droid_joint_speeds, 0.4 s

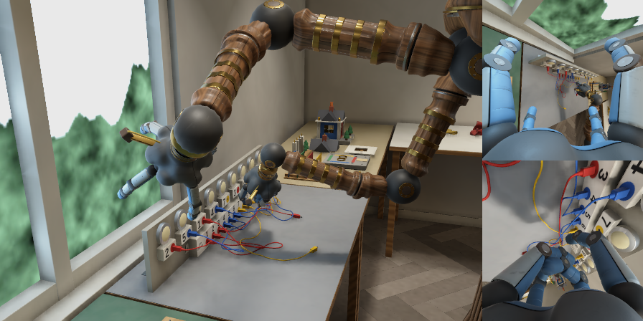R joints -39 19 24 93 -42 -90 58, 736 -166 126, 40 -47 -79, 50 -60 62, 0, tips 0 19 151, 22 0 179, 0 -24 110, -22 0 179. L joints -5 103 112 104 -61 -114 57, 704 455 439, 61 -61 -51, 56 -13 82, 195, tips 0 110 179, 110 0 179, 0 -110 179, -110 0 179. Torso joints 423. Base. Camera 186 1276 747, 37 -88 -29, -93 -38 -3

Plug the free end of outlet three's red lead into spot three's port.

[0.00, 0.25, 0.24, -0.37, -0.34, -0.37, 0.80, 1.00, 0.000, 0.000, 0.000, 0.000, 0.000, 0.000, 0.000, 0.000, 0.000, 0.000, 0.000, 0.000, 0.00, 0.00, 0.00, 0.00, 0.00, 0.00, 0.00, 0.00, 0.000, 0.000, 0.000, 0.000, 0.000, 0.000, 0.000, 0.000, 0.000, 0.000, 0.000, 0.000, -0.001, 0.000, 0.000, 0.000]
